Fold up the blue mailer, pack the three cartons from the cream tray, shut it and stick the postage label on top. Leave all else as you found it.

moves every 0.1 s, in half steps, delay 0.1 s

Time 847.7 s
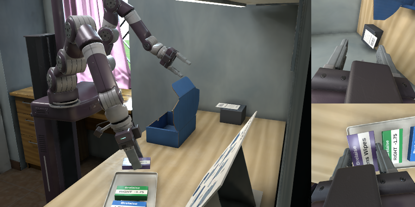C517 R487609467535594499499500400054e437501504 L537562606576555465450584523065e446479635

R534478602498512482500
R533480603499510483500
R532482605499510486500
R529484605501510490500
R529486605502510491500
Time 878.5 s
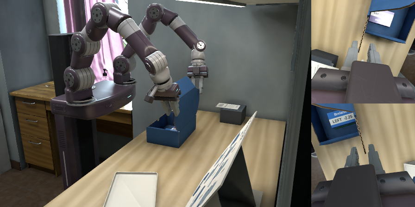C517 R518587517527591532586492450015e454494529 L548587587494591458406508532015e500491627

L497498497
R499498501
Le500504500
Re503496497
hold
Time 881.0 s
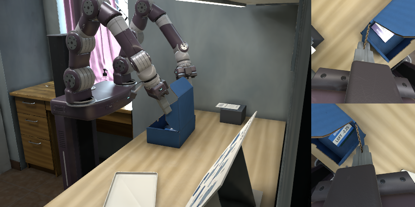C517 R512588525545589511532495405002e442486541 L539588586522589460408505462002e483484627

R498498526506566500500e486494533 L479498484493434505500
R501498517506544500500 L488496486496456504500
R500498508506526500500 L495496490497474503500e491500495
R503496506504520501500 L498496493499480501500e491502498
R503496506503520500500 L497496494499480501500e489504498
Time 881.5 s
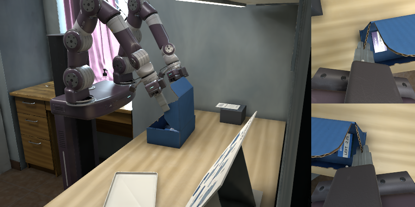C517 R512588530546588492487498401002e442483547 L535588583536589471434502425002e478482624

R500496506503522500500 L495496490499480501500e490504496
R499496507501522501500e500496503 L492496490499478501500e487508496
R502496507501524501500 L492496490499474501500
R503498508501526499500 L491498492499474499500
R503500514501536499500 L492498490497464500500
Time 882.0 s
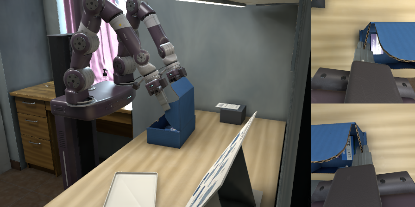C517 R513587531543589485469499405002e443483549 L534588581540589477449501414002e475484623

R506498517501550499500 L494498486499452501500
R509498514501548499500 L495498485497454500500
R509498508501536499538 L497498489499464499538
R500498500500522500500 L501498499500480500500
R494498492500508500540 L505496507500494500540
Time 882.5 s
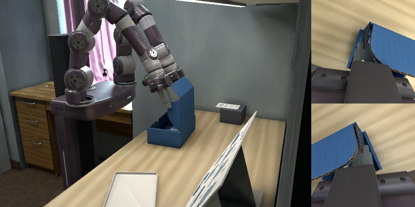C517 R515587535536589471436500423032e446485553 L533587577545589493484500401020e474487618

R492498485500500500520 L508498515500500500525
R492498479 L509496519
R492488479 L511488521
R491476481500500500480 L509474519499500499480
R489458485 L506456517
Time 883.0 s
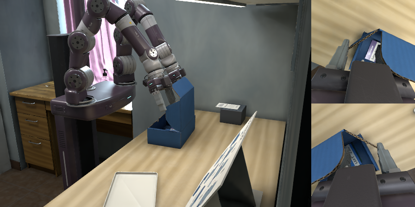C517 R513586530535589471435500424060e444484551 L536586582545589493485500401055e474485622

R492446488503500500460 L503446514500500500460
R501460487511490499460 L513462509493510507500
R512484481520478496500 L524484503485520513500
R520494475524474495500 L533494503481526515500
R521494474524474492500 L534494501479528514500
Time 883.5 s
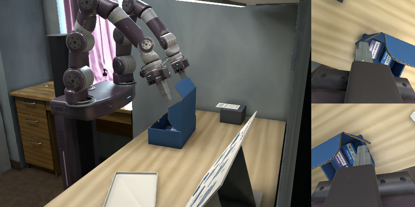C517 R514577525539591484444510418000e439482547 L540577584538591482476491404000e474483628

R519492476525472490500 L531492501478526512500
R516496479525472490500 L526496502478526512500
R515514484522476490500 L524516500479526511500
R515532487518480492500 L521532498483520509500
R510522492 L511522499490510505500
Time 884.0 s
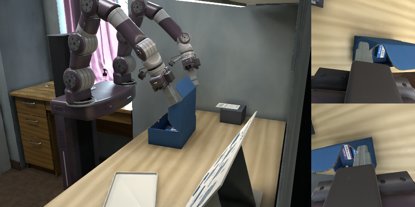C517 R519579519545588515465532412000e446486536 L548579584518588457456468416000e487487629

L501506501
hold
R494498503500500500500
hold
R501502501500498500500 L497502494
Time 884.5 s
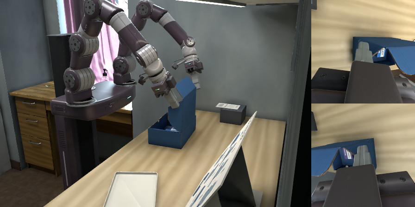C517 R520581518545587518468535412000e447487535 L549581584516587454454465418000e488488629

R505510513500496500500 L483512480500498500500
R505518524 L469518469500496500500
R498512528503506497500 L466512475496490502500
R493504529507512495500 L471504482493486502500
R496500526507512495500 L475500486492488503500
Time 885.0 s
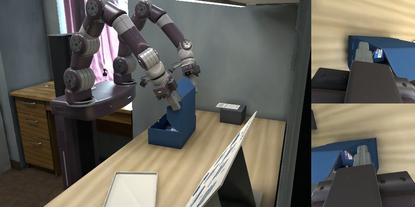C517 R521584523547586519467537413000e447487537 L544584579519586453459464416000e485487627

R500498521507510495500 L482500487492492503500
R502500518 L490500488496494502500
R498500517 L487500491
R488504519500498497500 L479504497499502499500
R477508522500498494500 L468510503496502496500
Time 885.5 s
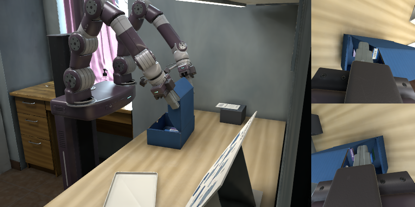C517 R520584527550585518462540416000e445486539 L540584576522585452465461415000e482487627

R464514527501498493500 L455514508494502495500
R459520530500496492500 L450520511494504495500
R458526532497496492500 L447526514495504493500
R456534533497496492500e492506506 L447534514495504493500e469516513
R459538533498494490500 L450540514494504492500
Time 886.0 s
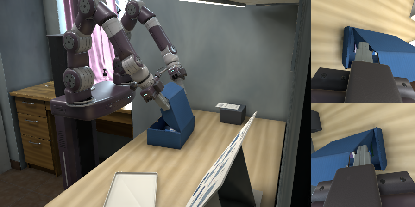C517 R509588531557581514465540415000e439486542 L529588581529581449462461416000e472489632

R465542530498494490500e501510499 L455544511494504492500e493518502
R470546527497496489500 L459548509494504492500
R476546524497496489500e508518494 L468548506495504493500e525518485
R480542519497494492500 L475544501495504493500
R488534516500494494500 L480536498e526520483
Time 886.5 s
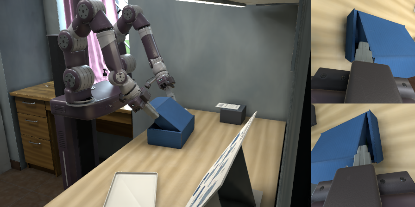C517 R499600536565576511468539414000e440492541 L519600586537575446459461418000e472495631

R498512511504496501500 L488514495499504504500
R506492508508496512500e488492508 L498494493503504514500
R512474505514494523500 L508476488510504528500
R514464502516494530500 L512468487513504533500
R513478501511496521500 L511482488508504521500
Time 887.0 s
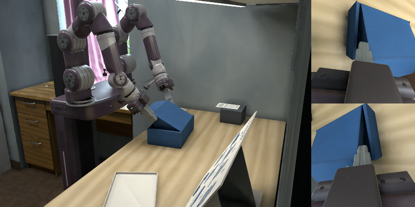C517 R498599536555582516464541416000e441488540 L519599586526582449464460416000e478487628

R510494504505496507500 L505496491
hold
hold
hold
hold
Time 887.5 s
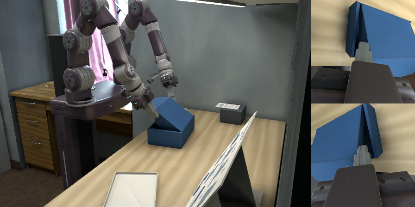C517 R500597535550585518462540417000e442487540 L520598585521585452465460415000e480487628

R499498499 L501498501
R495498490 L505498510
R489496476 L507496520
R483488465497496500500 L514500521500504500500
R473466464479478500500 L537528498494520497500
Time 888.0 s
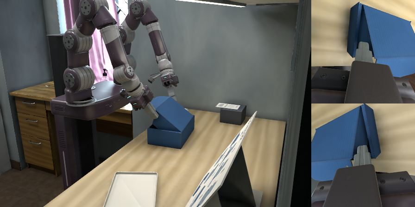C517 R498597532550585519463540416000e441486538 L521597588520585451464459416000e482487629

R467446470457456499500 L551554476490534496500
R478440480446448500500 L534552477493524496500
R488440489446448500500 L509534487497508497500
R496440499446446500500 L494520492
R503444506446446500500 L491514492
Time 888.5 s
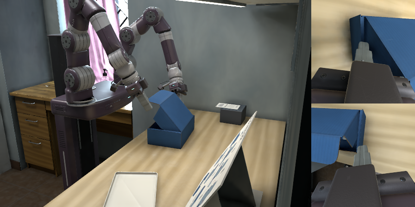C517 R493582526546588503503502400000e424479549 L529608584512582444450456425000e497497625

R512450516448448498500 L497510494
R521458527450452498540 L500508500
R527470538456458501540 L500512500
R532478545463462502540 L500514500
R536480549466464499540 L500516500
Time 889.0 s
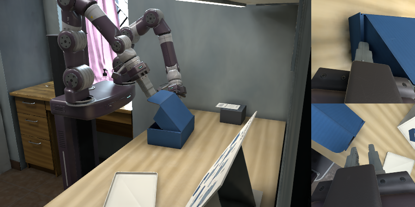C517 R498571533551585484546458422050e416478554 L528610583513581443450456426000e498498625

R540482563462460498530
R548478581456454498500 L500518500
R543478583459458498500
R532482569469468499500
R519490542482482499500
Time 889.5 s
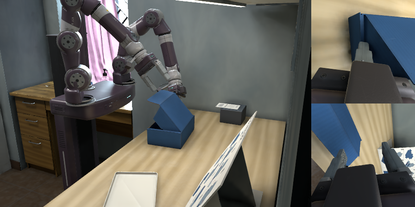C517 R508565553560576475567435464080e420479555 L528610583513581442450455426000e498499625

R508498515
R504500501500498500500
hold
hold
hold
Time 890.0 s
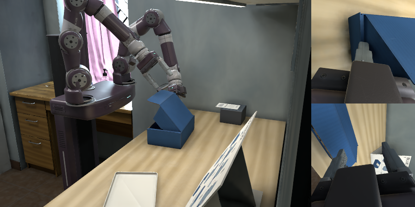C517 R509564557562574474568433472080e421479555 L528610583513581442450455426000e498499625

hold
R504502496
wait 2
R503500500
hold
R501508499500498500500
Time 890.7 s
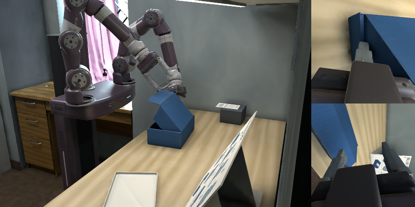C517 R509564557562574474568433472080e422479555 L528610583513581442450455426000e498499625

R496532496500494500500 L500516500
R490550493500494500500
R490544499500496500500 L500514500
R493534502
R499536501e527506509
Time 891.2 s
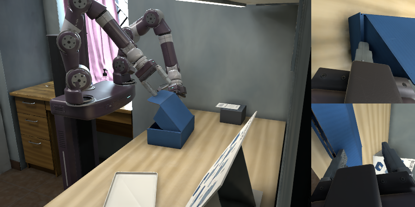C517 R507574556563574477569433474080e425481556 L528610583513581442450455426000e498498625

R501542499
R507544498
R513540495e540516509
R519532491e541512508
R522526490e534514504
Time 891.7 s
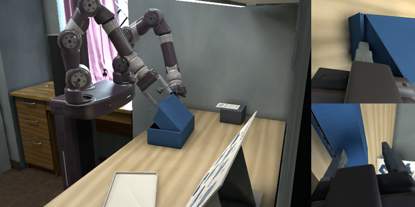C517 R509585556563574477570433474080e436485559 L528610583513581442450455426000e498498625

R522518490
R522512490
R526508489
R524510489499500499460
R507516495499500499460
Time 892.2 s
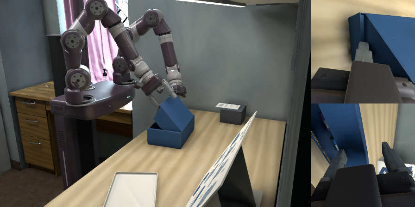C517 R514589554562575477570434474071e442488559 L528610583513581442450455426000e498498625

R487522505499500499460
R481524509500500500475
R483522509500500500500
R490514505500500500496
R496512502
